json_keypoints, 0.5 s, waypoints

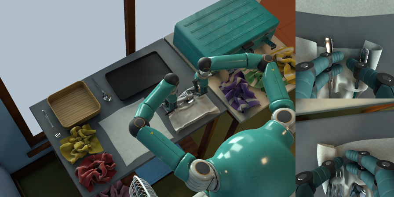R 534 -129 797, -2 1 -100, -100 2 2, 4, tips 0 -11 145, 12 10 146, -12 10 147. L 539 62 798, -2 0 -100, 100 -2 -2, 4, tips 0 11 145, 12 -10 147, -12 -10 147. Base. Camera -211 707 2466, 43 -29 -85, -53 -85 2
{"right": {"points": [536.6, -129.6, 917.4, 546.1, -128.8, 797.2, 522.5, -128.3, 797.7], "thumb": [0.0, -10.8, 145.1], "index": [11.5, 10.1, 146.3], "middle": [-11.5, 9.7, 146.6]}, "left": {"points": [541.8, 62.3, 918.2, 550.8, 62.3, 798.0, 527.3, 62.7, 798.5], "thumb": [0.0, 10.7, 145.5], "index": [11.5, -9.9, 146.9], "middle": [-11.5, -9.9, 146.7]}, "base": [0.0, 0.0, 0.000]}

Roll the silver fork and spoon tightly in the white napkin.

{"right": {"points": [536.8, -140.5, 915.4, 546.3, -139.7, 795.2, 522.4, -139.2, 795.6], "thumb": [0.0, -11.8, 146.1], "index": [11.5, 10.4, 146.4], "middle": [-11.5, 9.6, 146.6]}, "left": {"points": [541.8, 62.2, 914.2, 551.0, 62.3, 794.0, 527.0, 62.6, 794.5], "thumb": [0.0, 10.9, 146.1], "index": [11.5, -9.6, 147.0], "middle": [-11.5, -10.3, 146.8]}, "base": [0.1, 0.0, 0.000]}
